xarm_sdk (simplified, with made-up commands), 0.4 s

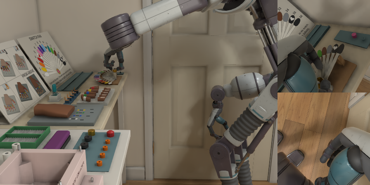R 166 -156 446, -62 -13 -77, 75 17 -63, 37, tips 21 29 153, 30 87 155, 6 87 154. L 709 171 836, -1 0 -100, -100 0 1, 16, tips 28 -32 133, 26 -84 135, 9 -54 93. Base. Camera -384 1488 1204, 55 -79 -28, -82 -57 -2
right.set_servo_cartesian([166.0, -155.6, 445.8, -140.7, -0.7, 102.4])
right.set_gripper_position(267)
right.move_thumb(21.3, 29.2, 153.3)
right.move_index(29.7, 86.9, 154.6)
right.move_middle(6.0, 87.0, 154.4)
left.set_servo_cartesian([708.6, 171.0, 836.4, 179.6, 0.3, -89.9])
left.set_gripper_position(118)
left.move_thumb(27.6, -32.1, 133.1)
left.move_index(25.5, -83.8, 134.7)
left.move_middle(8.8, -54.0, 93.2)
base.move(0.0, 0.0, 0.0)

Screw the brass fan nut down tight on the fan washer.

right.set_servo_cartesian([166.3, -155.3, 445.8, -140.7, -0.7, 102.4])
right.set_gripper_position(264)
right.move_thumb(21.5, 29.2, 153.3)
right.move_index(29.6, 86.9, 154.0)
right.move_middle(6.0, 87.1, 154.4)
left.set_servo_cartesian([710.5, 195.2, 834.6, 179.7, 0.2, -89.9])
left.set_gripper_position(129)
left.move_thumb(21.9, -31.6, 132.7)
left.move_index(25.7, -85.0, 135.3)
left.move_middle(8.8, -54.0, 92.4)
base.move(-0.3, 0.1, 0.0)
